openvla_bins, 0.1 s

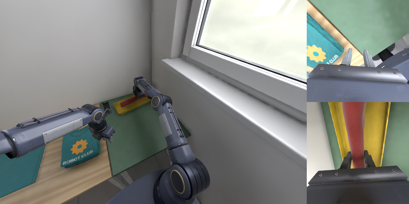R -151 -46 970, -19 50 85, 54 77 -33, 34. L -255 210 576, 0 73 69, 94 23 -25, 32. Base. Camera 693, 0 -73 -68

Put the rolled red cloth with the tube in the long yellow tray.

128 133 131 128 128 128 56 128 128 128 128 128 128 73 128 128 128
